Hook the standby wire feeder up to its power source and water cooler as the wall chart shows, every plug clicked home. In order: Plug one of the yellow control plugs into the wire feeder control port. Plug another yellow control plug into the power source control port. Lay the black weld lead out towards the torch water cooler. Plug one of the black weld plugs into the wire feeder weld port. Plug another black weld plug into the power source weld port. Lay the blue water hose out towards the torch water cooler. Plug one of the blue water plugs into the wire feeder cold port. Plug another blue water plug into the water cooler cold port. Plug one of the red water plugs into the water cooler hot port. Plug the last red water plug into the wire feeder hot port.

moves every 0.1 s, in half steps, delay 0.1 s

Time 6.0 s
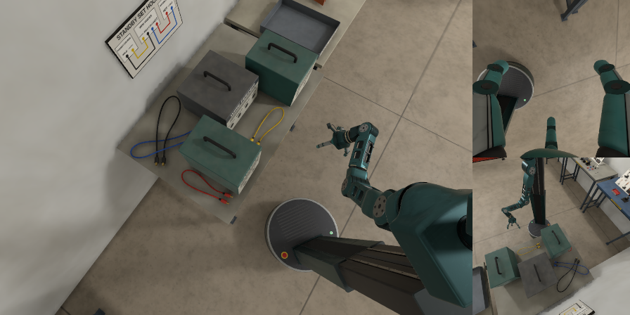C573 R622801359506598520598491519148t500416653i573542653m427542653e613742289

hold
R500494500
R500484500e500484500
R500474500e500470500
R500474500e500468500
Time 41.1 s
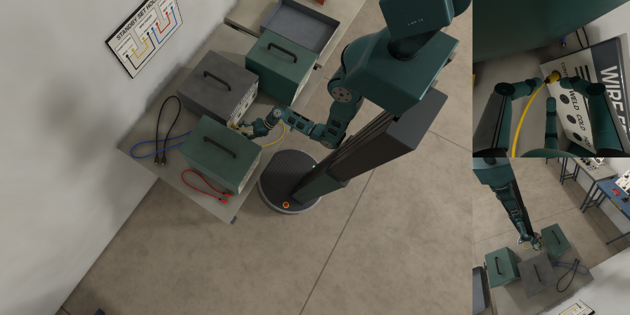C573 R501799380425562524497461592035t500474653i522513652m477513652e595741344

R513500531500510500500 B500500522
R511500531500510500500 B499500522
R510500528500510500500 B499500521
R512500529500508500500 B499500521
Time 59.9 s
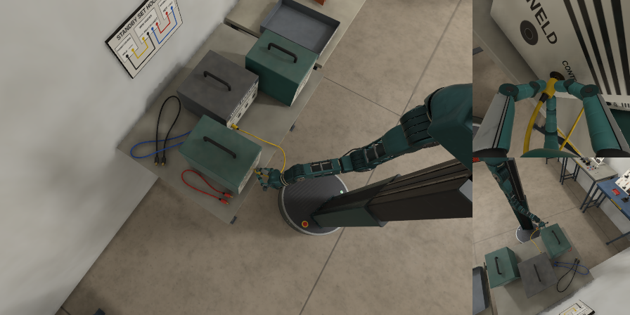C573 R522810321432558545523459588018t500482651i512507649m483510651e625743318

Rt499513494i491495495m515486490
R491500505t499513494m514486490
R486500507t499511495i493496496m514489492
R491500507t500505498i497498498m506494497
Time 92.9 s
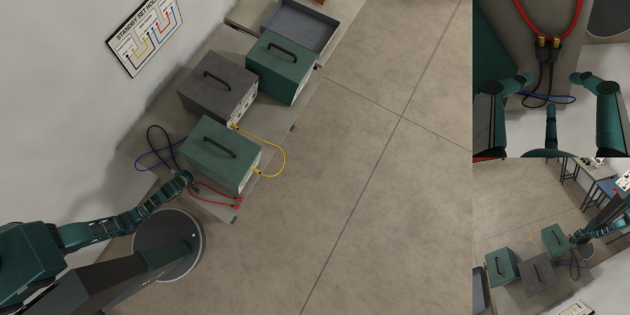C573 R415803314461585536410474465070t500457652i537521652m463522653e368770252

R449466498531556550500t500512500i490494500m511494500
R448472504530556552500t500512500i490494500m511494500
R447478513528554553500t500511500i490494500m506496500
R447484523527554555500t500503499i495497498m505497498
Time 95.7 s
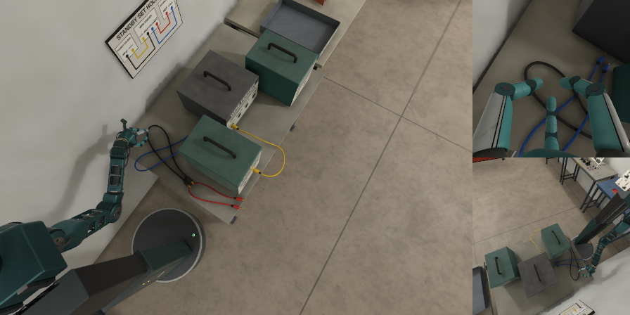C573 R363800377531580552575513435034t500475652i522513652m478513652e349767273

R482524544485532574500
R490538530483532573500
R498544516483528567500
R502532505489518543500
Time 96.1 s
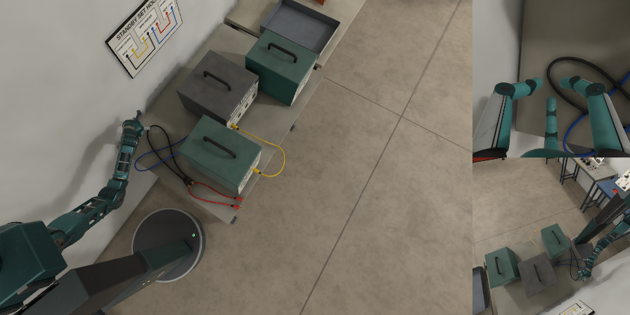C573 R359807384496593537544535417034t500475652i522513652m478513652e355759285

R502512501498508516500
hold
hold
hold
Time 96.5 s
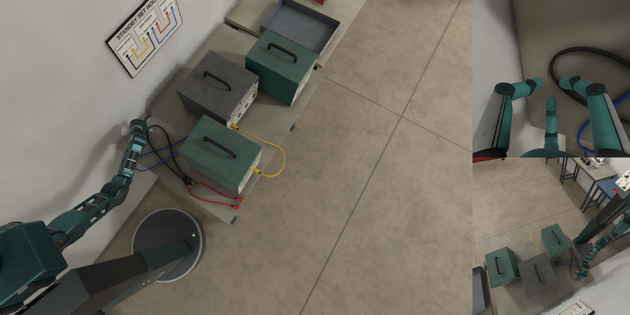C573 R359809385486593535534538414034t500475652i522513652m478513652e357759286

hold
R492520503499500502500
R487540505
R488548504497498501500
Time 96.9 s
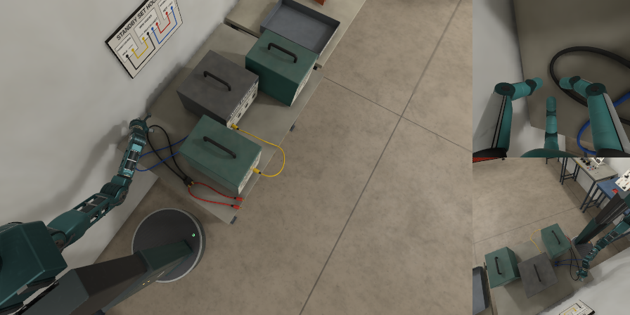C573 R358812385485593535534538414034t500475652i522513652m478513652e356758287

R493542501
R497536501500500500500
R496530498
R481518488500496500500
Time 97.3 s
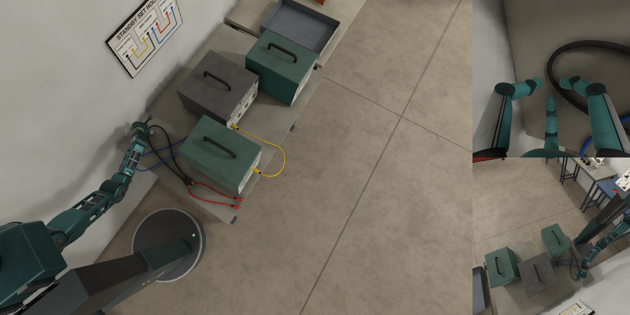C573 R357820386485593534535537414034t500475652i522513652m478513652e356756289

R462506478497492501500
R442502467495490502500
R432500461492488503500
R432500450493486501500
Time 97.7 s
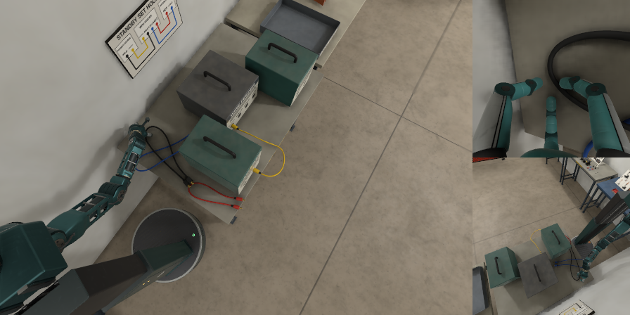C573 R348822381482593531539536415034t500475652i522513652m478513652e352761283

R435502443493486501500
R440502436493486501500
R441500432494486500500
R446502428494486500500
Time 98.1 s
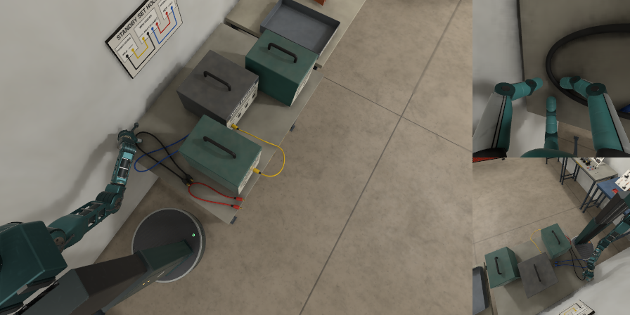C573 R335822368479595525547532418034t500475652i522513652m478513652e347767273

R448502426494486500500
R453502424494486498500
R455506425494488498500i499500500
R465520433496490498500
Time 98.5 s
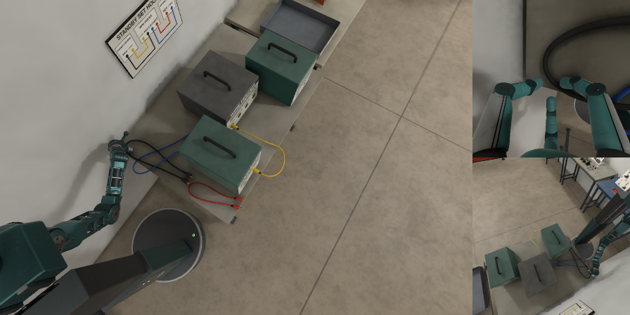C573 R325822353479596519556528422034t500475652i522513652m478513652e344772260

R475536446498492499500
R482538460
R486532470499496502500
R492518482
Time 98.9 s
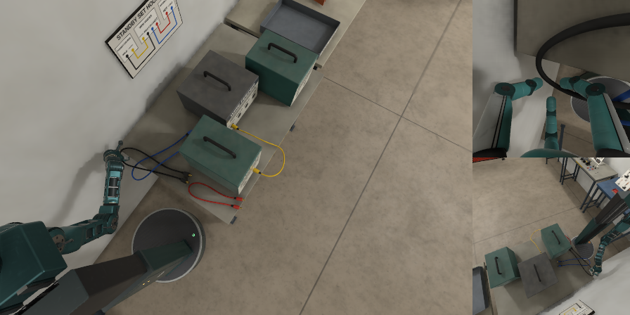C573 R320828342479596517560527424034t500475652i522513652m478513652e344773252

hold
R500500500
Rt500503500i498499500m502499500
Rt500505500i496498500m504497500
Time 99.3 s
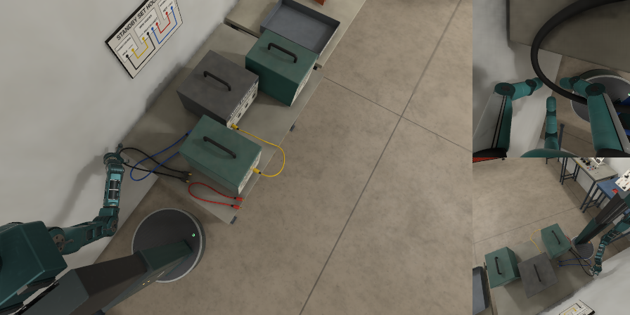C573 R319830341478596517560527425033t500475652i521512652m478513653e344773252

Rt500505500
Rt500505500i496498500m505497500
Rt500505500i496498500m505497500
Rt500505500i496498500m505497500
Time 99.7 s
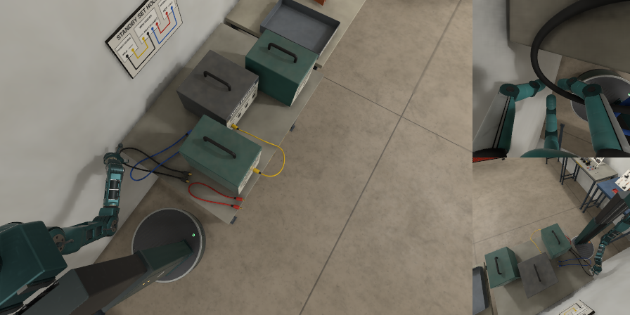C573 R319830341478596517560527425021t500482652i517510652m484509653e344773252

Rt500505500i496498500m505497500
Rt500505500i496498500m505497500
Rt500505500i496497500m505497500
Rt500505500i495497500m505497500
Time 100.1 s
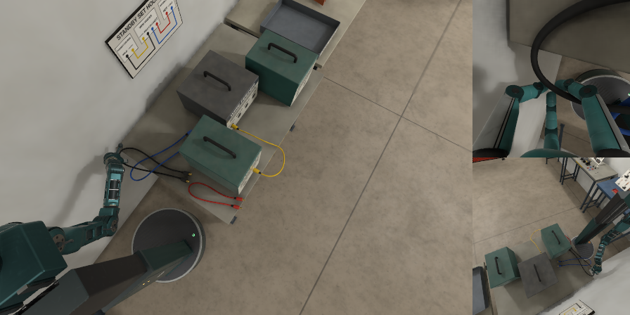C573 R319830341478596517560527425008t500489653i512507653m490506653e344773252

Rt500505500i495497500m505497500
Rt500505500i495497500m505497500
Rt500505500i495497500m505497500
Rt500506499i494497499m506496499
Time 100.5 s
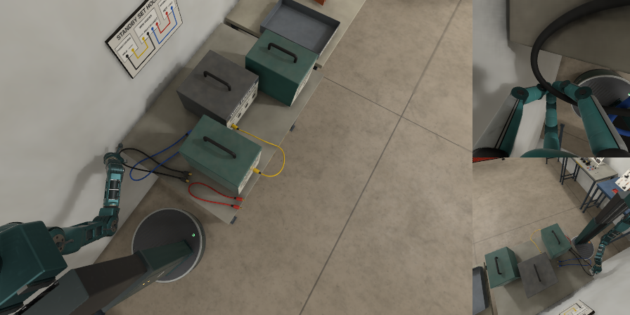C573 R319830341478596517560527425001t500492654i509505654m493504654e344773252

Rt500507499i493496499m507496498
Ri493496499
Rt500505497i495497497
Rt500517490i480489487m521488486
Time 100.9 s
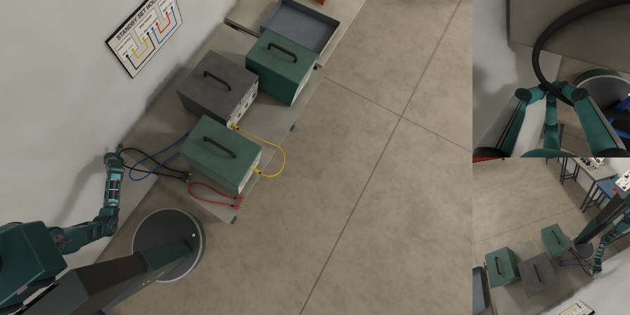C573 R319830341478596517560527425000t500493655i508504655m493504656e344773252

Rt500528482i468482473m533481472
Rt500534476i462478463m540477460
Rm540477461
hold
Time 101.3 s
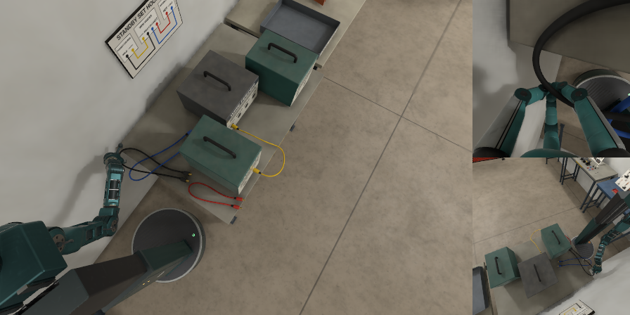C573 R319830341478596517560527425000t500494654i506503654m495503655e344773252

R500496500
R500484500e500486500
R500470500e500468500
R500456500e500456500
R500446500e500456500
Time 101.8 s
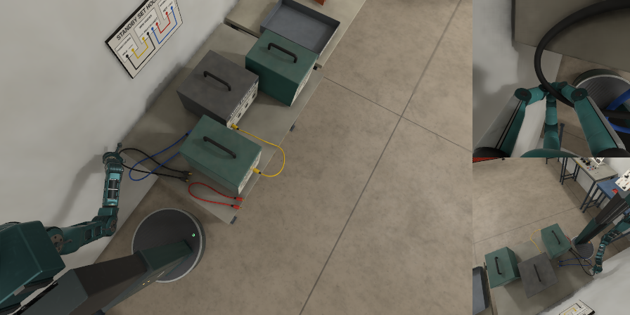C573 R319825341478596517560527425000t500494654i506503654m495503655e344768252

R500446500e500458500
R500454500e500458500
R500460500e500458500
R500460500e500458500
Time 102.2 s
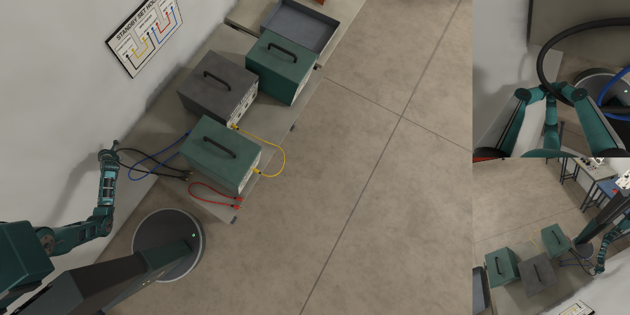C573 R319815341478596517560527425000t500494654i506503654m495503655e344759252

R500456500e500458500
R500456500e500458500
R500458500e500458500
R500460500e500458500
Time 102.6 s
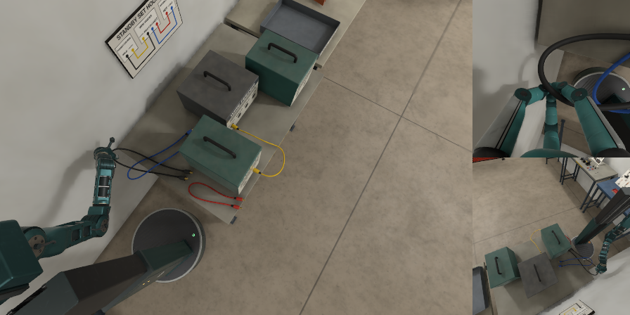C573 R319806341478596517560527425000t500494654i506503654m495503655e344751252

R500462500e500458500
R500472500e499458502
R500486500
hold
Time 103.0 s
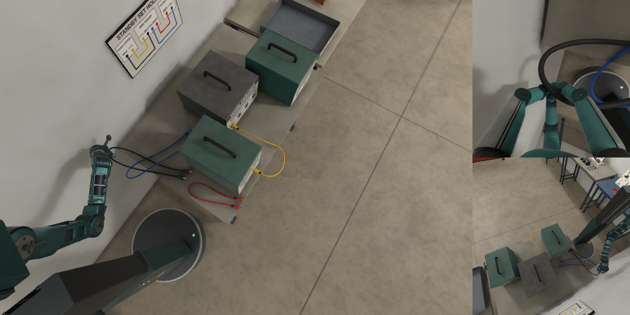C573 R319799341478596517560527425000t500494654i506503654m495503655e344743252

hold
hold
hold
hold
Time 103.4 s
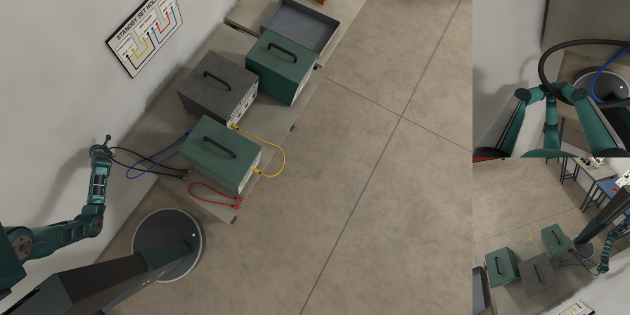C573 R319799341478596517560527425000t500494654i506503654m495503655e344743252

R521472507501500487500
R542444513503498477500
R557422519506498470500
R563418520508496466500
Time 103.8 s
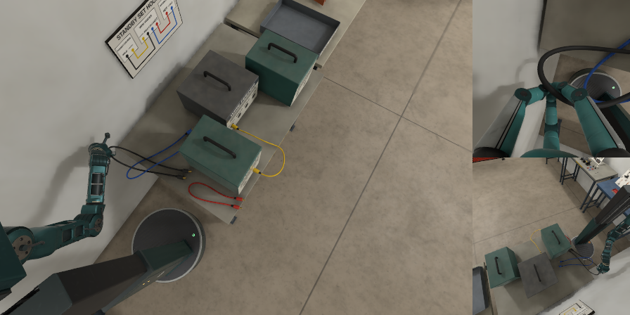C573 R325792343488597519563522426000t500494654i506503654m495503655e344743253

R566412523508496464500
R565412521506496464500
R561410521507494462500
R555408519507492462500
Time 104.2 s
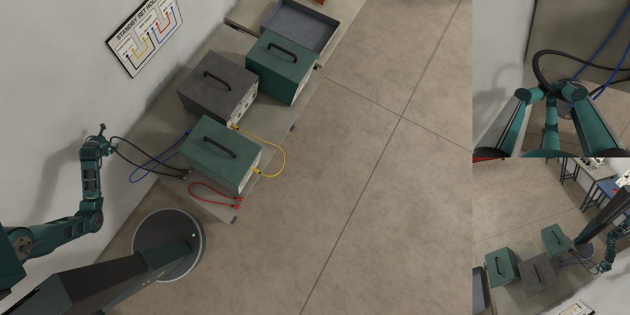C573 R339774347512596524570510429000t500494654i506503654m495503655e344742259

R549408518507492462500
R545410517508490460500
R543412516507490462500
R542412513509490463500i463479464
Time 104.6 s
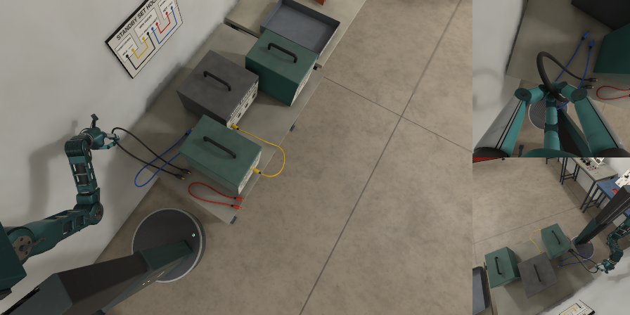C573 R350755351535588532575494434000t500494654i506503654m495503655e344739267

R540410514509490463500
R538412514509488463500
R536410513511488463500
R532410511513488464500
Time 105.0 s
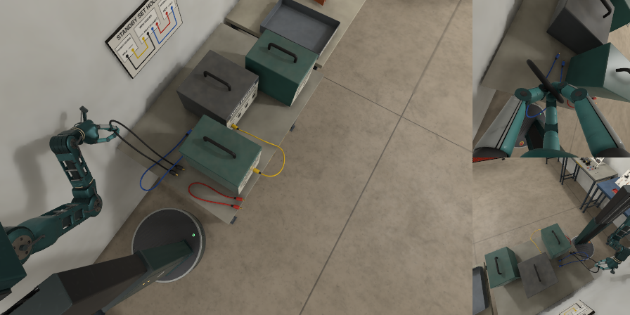C573 R360734354556571543576477440000t500494654i506503654m495503655e343736274

R526408511513486464500
R520408510514484467500
R513406510518484468500
R510406508517482470500
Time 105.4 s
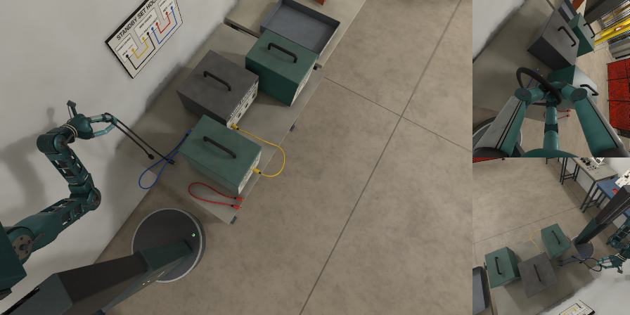C573 R365714357565552556576465445000t500494654i506503654m495503655e342734279

R508406508519482471500
R508408506519482471500
R507410505519482471500
R506412507519482471500
